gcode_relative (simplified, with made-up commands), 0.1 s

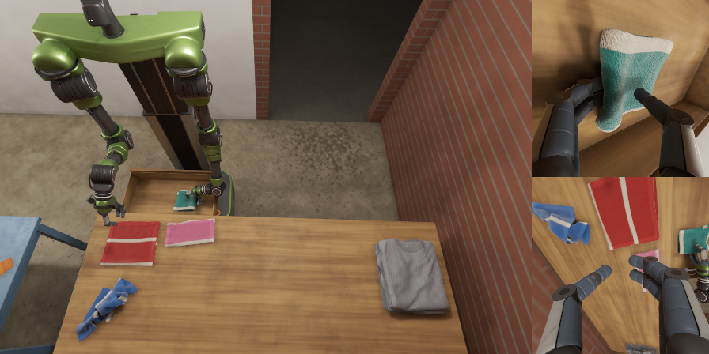R 478 -160 1109, 21 0 -98, -96 21 -21, 24, tips 0 -21 145, 12 20 146, -12 20 147. L 202 45 670, 0 -55 -84, -4 -84 55, 38, tips 0 28 146, 12 -27 147, -12 -27 147. Base. Camera 895 474 2293, -46 2 -89, 3 100 0

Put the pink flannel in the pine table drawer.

T1 G91 G1 X0.0 Y0.0 Z0.0 A0.0 B0.0 C0.0 S24.0
T2 G91 G1 X0.3 Y2.8 Z2.7 A0.0 B0.0 C0.0 S37.5
